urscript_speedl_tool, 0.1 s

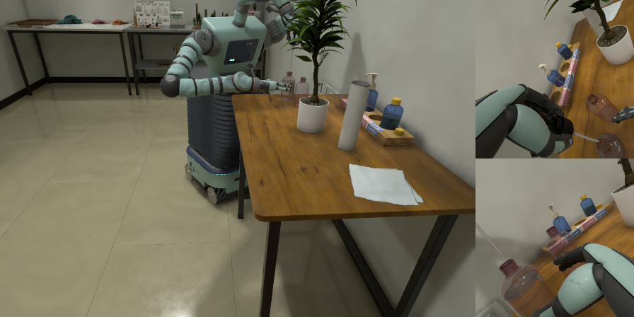R 206 376 1335, 70 21 68, 70 0 -72, 80, tips 13 -7 104, 18 86 105, 4 86 105. L 245 194 1371, 0 100 0, -82 0 58, 22, tips 13 -23 104, 20 -56 105, 6 -57 105. Base. Camera 1180, 1 49 87, 100 -2 0

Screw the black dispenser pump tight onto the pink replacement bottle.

speedl(in_tool([0.019, -0.002, 0.102, 0.00, 0.00, 0.00]), a=5) # right
rq_move(1) # right
set_thumb([0.000, 0.000, 0.000]) # right
set_index([0.000, 0.000, 0.000]) # right
set_middle([0.000, 0.000, 0.000]) # right
speedl(in_tool([0.000, 0.000, 0.000, 0.00, 0.00, 0.00]), a=5) # left
rq_move(234) # left
set_thumb([0.000, 0.000, 0.000]) # left
set_index([0.000, 0.000, 0.000]) # left
set_middle([0.000, 0.000, 0.000]) # left
set_base([0.000, 0.000, 0.00])
